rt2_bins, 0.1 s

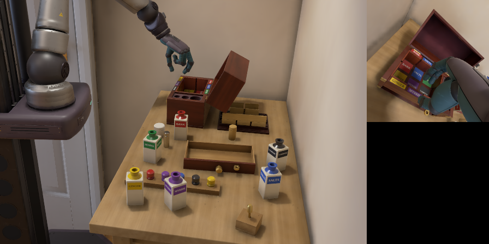R 440 311 160, 0 0 -100, 98 -19 0, 34, tips 15 22 124, 23 71 125, 6 71 125, -10 40 66, -21 39 59. Base. Camera 443 -1122 667, 1 89 -45, 100 0 3

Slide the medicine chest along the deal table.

0 128 127 123 128 128 128 164 128 128 128 128 128 128 128 128 128 128 128 128 128 128 128 128 128 128
